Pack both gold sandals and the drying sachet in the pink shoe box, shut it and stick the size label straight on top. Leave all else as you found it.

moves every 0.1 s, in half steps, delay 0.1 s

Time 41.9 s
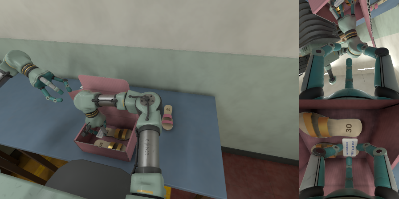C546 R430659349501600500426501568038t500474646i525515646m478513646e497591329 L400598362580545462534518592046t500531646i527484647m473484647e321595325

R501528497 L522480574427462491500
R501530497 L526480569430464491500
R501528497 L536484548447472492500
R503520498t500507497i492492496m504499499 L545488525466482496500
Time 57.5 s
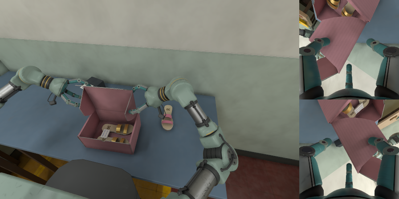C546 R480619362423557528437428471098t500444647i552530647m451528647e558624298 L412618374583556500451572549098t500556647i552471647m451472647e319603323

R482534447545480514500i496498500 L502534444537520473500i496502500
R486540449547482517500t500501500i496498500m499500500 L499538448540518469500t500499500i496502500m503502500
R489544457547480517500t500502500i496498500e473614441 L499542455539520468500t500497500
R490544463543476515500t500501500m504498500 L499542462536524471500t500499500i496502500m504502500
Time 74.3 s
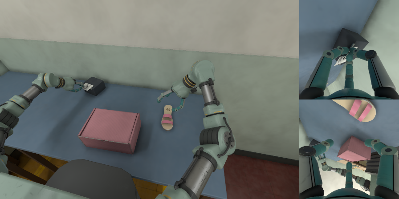C546 R517629373444583505486497401087t500448646i545526646m456525646e554609306 L371654440532571562440465571000t500509645i508496646m494497645e334615334

Lt500486492i481511487m517509488
L501494497t500485491i479512485m519510486
L501492497t500483489i477513482m521511483
L502488499
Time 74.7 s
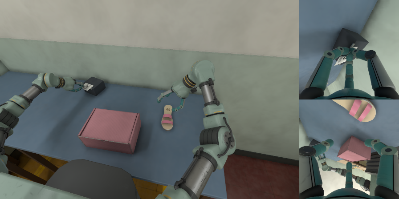C546 R517629373444583505486497401087t500448646i545526646m456525646e554609306 L371654440532571562440465571000t500508645i507496645m494498644e334615334

L502486499t500488493i484509488m515508489
L504482502t500489494i484509489m514507490
L505478504
L506472506t500488493i483510488m516508489
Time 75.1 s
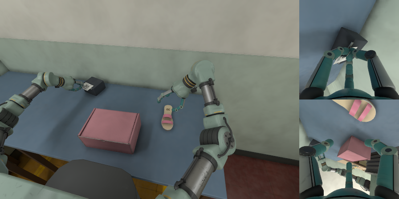C546 R517629373444583505486497401087t500448646i545526646m456525646e554609306 L371653440532571562440465572000t500507645i507496645m495498644e334614335

L507466507t500489493i484509489m515507490
L508454512
L510444515
L512446514t500489494
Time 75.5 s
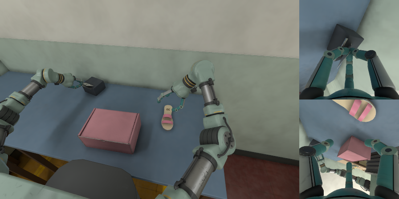C546 R517629373444583505486497401087t500448646i545526646m456525646e554609306 L372646443532571562440465571000t500508645i507496645m494498644e337610337

L509456511
L505472504
hold
hold
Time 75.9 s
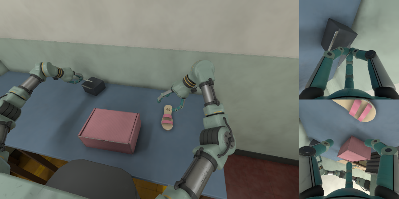C546 R517629373444583505486497401087t500448646i545526646m456525646e554609306 L373640445532571562440465572000t500508645i507496645m494498644e339607339

hold
L512494482500498500500
L528490462498496501500
L550486434494494502500
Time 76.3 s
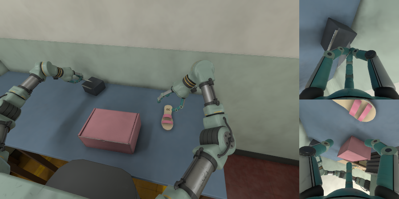C546 R517629373444583505486497401087t500448646i545526646m456525646e554609306 L374639444532571562439465571000t500508645i507496645m494498644e339607339

L567482413492492503500
L579480398491492501500
L585480392491492501500t500487492i482510487m517509488
L583480390489492502500t500485491i480511485m519510486
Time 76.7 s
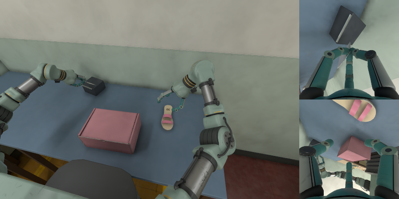C546 R517629373444583505486497401087t500448646i545526646m456525646e554609306 L384637431528574561437466570000t500508645i507496645m494498644e332606335

L585480392491490504500t500483489i477513482m521511483
L583478393491490504500
L585480392489490502500
L585480392489490502500
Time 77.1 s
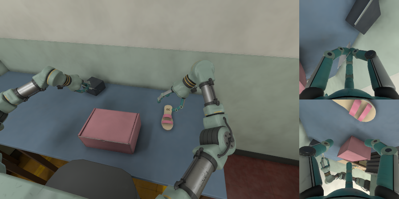C546 R517629373444583505486497401087t500448646i545526646m456525646e554609306 L399634412523577559433469567000t500507644i506497645m495498644e331603334

L585480392489490502500e540466529
L583480393491492504500
L583480393491492504500
L583480390491490504500
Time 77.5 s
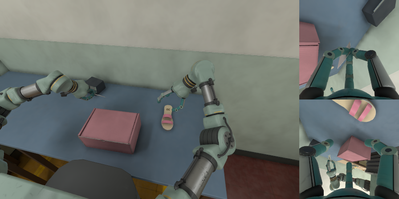C546 R517629373444583505486497401087t500448646i545526646m456525646e554609306 L414631393519581556429472565000t500507644i506497645m495498644e337597338

L585480392492490503500t500485491i480511485m519510486
L583480393491490504500t500483490i478513483m521511484
L578484396491490504500
L559496411492492503500t500485491i480511485m519510486
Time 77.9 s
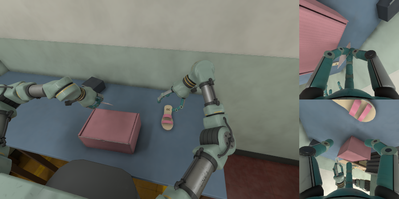C546 R517629373444583505486497401087t500448646i545526646m456525646e554609306 L429628373514584553426474562000t500507645i506497645m495498644e352590345

L536512431t500488493i483510488m517508489
L514524455496498501500t500489493i484509489m515507490
L502530470494500502500t500489494
L496532476491500501500
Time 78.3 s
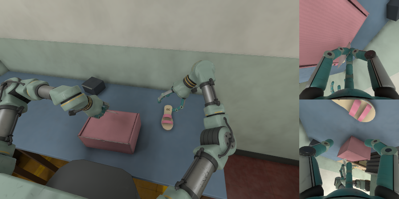C546 R518629373444583505486497401087t500448646i545526646m456525646e554609306 L437629360511586550424475560000t500507645i506496645m494498644e364586349

L495530477491500501500
L495526474491500501500
L494522476491500501500
L495524474491500501500
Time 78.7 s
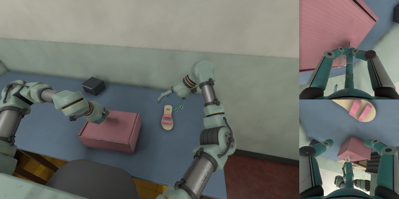C546 R518629373444583505486497401087t500448646i545526646m456525646e554609306 L437635356510588546424477561000t500508645i506496645m494498644e365590350

L495526477489500502500
L495526482489500502500
L497522488491500504500
L497516492492500503500
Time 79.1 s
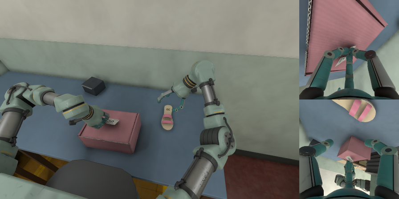C546 R518629373444583505486497401087t500448646i545526646m456525646e554609306 L436640352509591540424480562000t500508645i506496645m494498644e365594350

L498510494494500502500
hold
hold
hold
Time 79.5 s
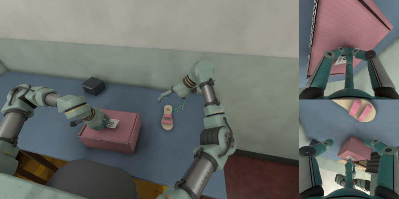C546 R518629373444583505486497401087t500448646i545526646m456525646e554609306 L436643351508593536424482563000t500508645i506496645m494498644e365596350

hold
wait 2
L496498498
hold
hold
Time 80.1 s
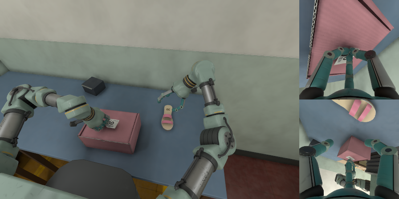C546 R518629373444583505486497401087t500448646i545526646m456525646e554609306 L435643351508593536424482563000t500508645i506496645m494498644e365596350

hold
L500500500488500500500t500490495i486508491m513506492
L498504501477500501500t500493496i489506493m510505494
L498506504464500504500t500494497i491505495m508504496
L498504504461502506500t500495497i492504495m507503496
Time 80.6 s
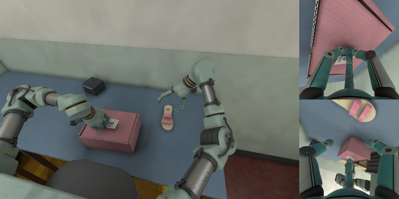C546 R518629373444583505486497401087t500448646i545526646m456525646e554609306 L435643351507595531425485564000t500508645i507496645m494498644e364597350

L502502503464502507500t500496498i493504496m506502497
L504502502469504508500t500497499i495503497m504501498
L508500504477510513500t500499499i498501499m501500499
L512498507484516515500t500501500i500499500m499499500
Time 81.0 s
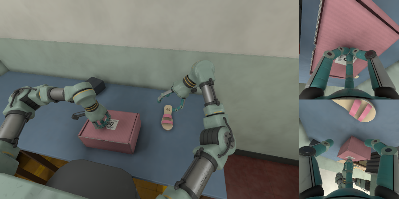C546 R517629373444583505486497401087t500448646i545526646m456525646e554609306 L435644351503600509426497567000t500508646i507497645m494498645e365598350

L516498506488520515500t500502500i501498500m498498500
L516498506492520513500t500500499i499498500m500499500
L511502502493514507500t500501500i500497500m499499500
L503502501495506503500t500504500i502496500m497498500
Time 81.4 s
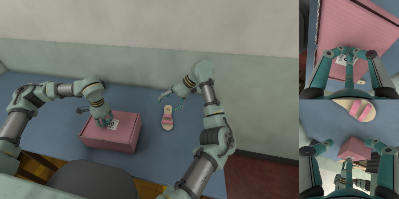C546 R517629373444583505486497401087t500448646i545526646m456525646e554609306 L437644352495600499433497574003t500510645i510497646m492497645e371595352

L496504498494502502500t500507501i504494500m494495501
L494504499492500503500t500508501i504494500m494495501
L493502500489498505500t500512502i507492500m490493502
L492500498486498504500t500513503i507494500m489492503
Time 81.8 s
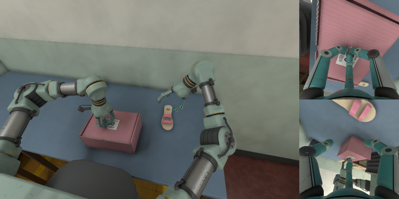C546 R518629373444583505486497401087t500448646i545526646m456525646e554609306 L438645353493600495436499577010t500512644i514493646m490495644e372594352

L489500498483498507500t500516504i509494500m486490504
L489498498481500508500t500518504i510494500m484489504
L488498496483500507500t500518503i512495500m483489504
L488500496486498507500t500517503i513496500m482490504
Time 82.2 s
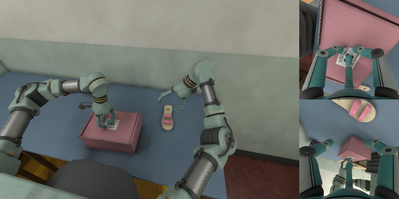C546 R518629373444583505486497401087t500448646i545526646m456525646e554609306 L437644353489598486435504576025t500522645i517486646m484490644e373594352

L489502498489498505500t500514503i513497501m483492504
Li502501501m485493504
Lt500505502i496503501
Lt500502501i494504500m488495504
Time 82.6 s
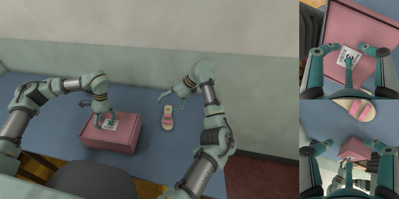C546 R517629373444583505486497401087t500448646i545526646m456525646e554609306 L435643352487597479434507575049t500534647i529483646m476484645e374593352

Lt500500501m489496504
Lt500499501
Lt500498501m489497504
Lt500496500
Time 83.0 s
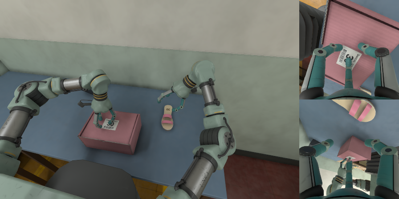C546 R517629373444583505486497401087t500448646i545526646m456525646e554609306 L435643353487597479434507575044t500534648i523486647m476484646e374592352

L501508497t500495500m489498504
L508504495503492498500t500494499m490499504
L517498493507484493500t500496499
L525494491512476490500m488498504
L528490489514476488500t500499499
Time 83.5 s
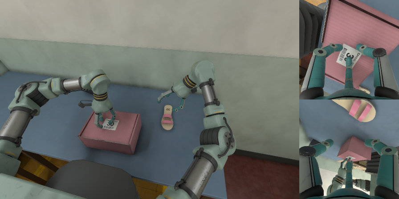C546 R518629373444583505486497401087t500448646i545526646m456525646e554609306 L437643352490597480431508572039t500528647i523486647m476486647e374593352

L522492483513482491500m493498501
L515494476510492493500m499499500
L502498467508498497500m508502497
L495500463506500498500m509502497
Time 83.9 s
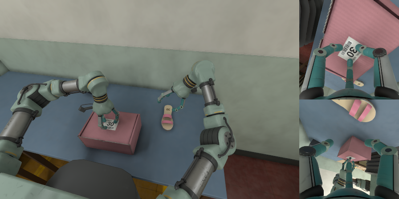C546 R518629373444583505486497401087t500448646i545526646m456525646e554609306 L441642350497599487424507565044t500527647i523486647m467484650e374596352

L494504468504500499500m508502497
L495506477504500499500
L498508487504500499500
L498506494504500499500
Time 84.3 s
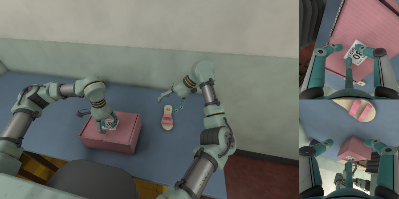C546 R518629373444583505486497401087t500448646i545526646m456525646e554609306 L441643345498599490424505565038t500527647i523486647m476486647e373598352

L501498502504500499500
L502490511504500499500
L506488527506500498500
L509492542508500497500
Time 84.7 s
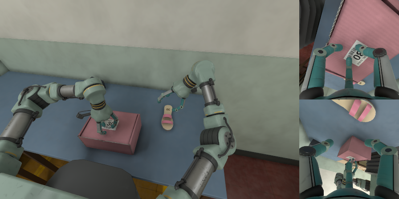C546 R518629373444583505486497401087t500448646i545526646m456525646e554609306 L441643345498600493424503565038t500527647i523486647m476486646e374598352

L509498542508500497500
L506504534509500499500
L503510519
L500512507504500499500
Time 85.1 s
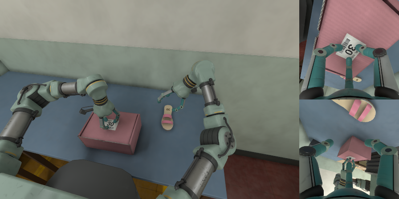C546 R518629373444583505486497401087t500448646i545526646m456525646e554609306 L443643353499600497424501565038t500527647i523486647m476486646e374596352

L500508500
L499504498502500499500
hold
Lm500501501
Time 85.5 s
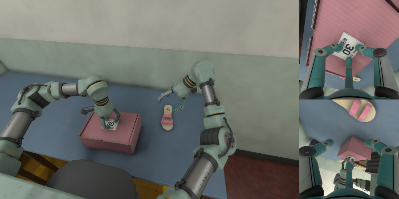C546 R518629373444583505486497401087t500448646i545526646m456525646e554609306 L443644354499600500424500565038t500527646i523486647m477486646e374596352

hold
L499502498t500506501i504498500m495498501
L496488498t500511501i507496500m490495501
L494472499t500513501i507496500m488494501
L483448504t500508500
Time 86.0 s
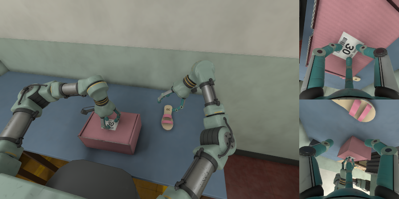C546 R518629373444583505486497401087t500448646i545526646m456525646e554609306 L443644354500600500424500565044t500531647i526485647m475485647e374596352

L468434506t500501500m498499500
L437438517t500498499m501501499
L409452526t500497500
L391464531m502501500
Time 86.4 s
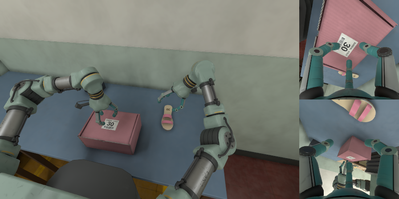C546 R518629373444583505486497401087t500448646i545526646m456525646e554609306 L438634355500600500424500565057t500537647i531482647m467481647e370589351

L386468534t500499500m501500500
L386468534
L386468534
L386468534
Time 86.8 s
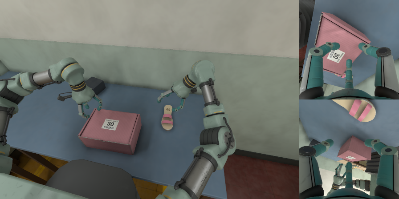C546 R517629373444583505486497401087t500448646i545526646m456525646e554609306 L419628362500600499424500565055t500535647i531482647m469482647e352585345

L388468533
L388468533
L394470531
L414476525
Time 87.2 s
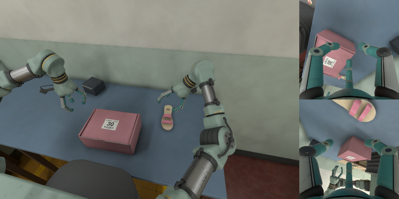C546 R517629373444583505486497401087t500448646i545526646m456525646e554609306 L398623368500600499424501565055t500535647i531482647m469482647e338581336

L439482516
L468488506
hold
L499496498
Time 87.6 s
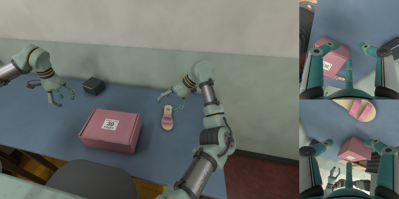C546 R517629373444583505486497401087t500448646i545526646m456525646e554609306 L385620372500600499424501565055t500535647i531482647m469482647e331579331

hold
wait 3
L503498498
hold
hold
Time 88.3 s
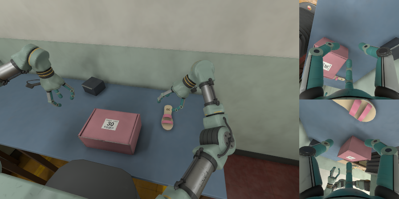C546 R517629373444583505486497401087t500448646i545526646m456525646e554609306 L385620372500600499424500565055t500535647i531482647m469482647e331579331

hold
hold
hold
hold
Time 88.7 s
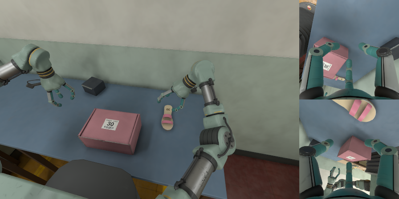C546 R517629373444583505486497401087t500448646i545526646m456525646e554609306 L386620372500600499424500565055t500535647i531482647m469482647e332579331

hold
hold
hold
hold
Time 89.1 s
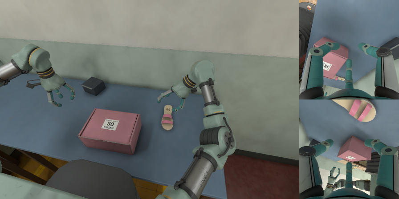C546 R517629373444583505486497401087t500448646i545526646m456525646e554609306 L386620372500600499424500565055t500535647i531482647m469482647e332579331

done
